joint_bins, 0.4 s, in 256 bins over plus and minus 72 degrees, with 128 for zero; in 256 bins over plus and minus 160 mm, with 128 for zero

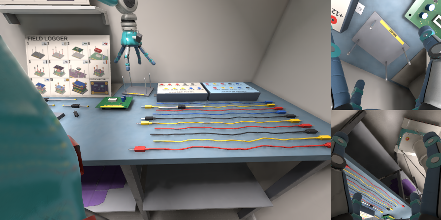R joints 79 72 -75 97 -74 80 74, 471 -304 198, -3 18 -98, -83 54 13, 126, tips 0 -73 123, 72 0 123, 0 72 123, -72 0 123. L joints 71 94 -84 90 -77 73 -136, 415 555 152, -1 0 -100, -82 -57 0, 117, tips 0 66 124, 94 0 111, 0 -64 125, -94 0 111. Torso joints 506. Base. Head 46 34. Camera 138 63 267, 58 59 -57, 72 -70 0

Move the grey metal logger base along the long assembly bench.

128 128 128 128 128 128 128 255 128 128 128 128 128 128 128 128 128 128 128 128 128 122 123 114 131 124 119 247 128 128 128 127 128 128 128 128 128 129 128 128 128 128 128 128 128 128
